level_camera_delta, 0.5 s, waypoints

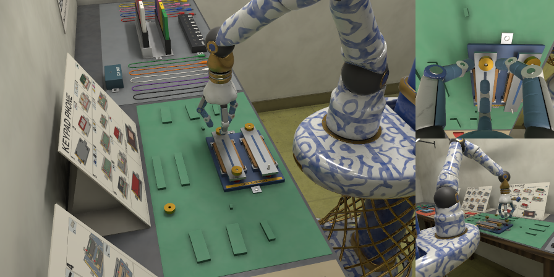R 28 696 953, 1 100 1, 96 0 -29, 39, tips 0 -27 146, 24 14 146, -24 14 146. Base. Camera 768, -1 62 79, 100 1 0

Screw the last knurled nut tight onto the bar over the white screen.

R472491444500405499501t500500500i500500500m500501500 B500500500
